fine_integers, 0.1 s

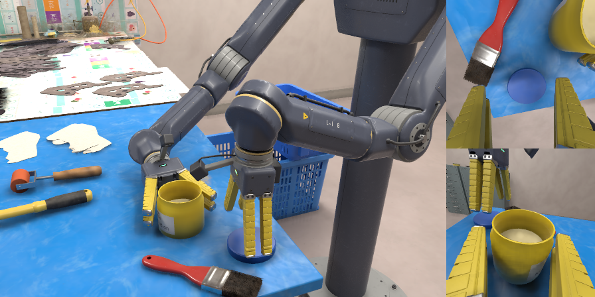R 717 37 40, 21 96 -17, 98 -22 0, 110. L 666 178 54, 3 -5 -100, -40 -92 3, 110. Camera 1077 643 523, -55 -71 -44, -79 61 0
71709,3695,3991,-15060,-12141,-12712,11020,66640,17752,5438,30344,-6328,628,10975

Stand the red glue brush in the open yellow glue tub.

71460,2418,4435,-15077,-12144,-12701,11020,70864,18568,9749,29092,-8104,1908,6975
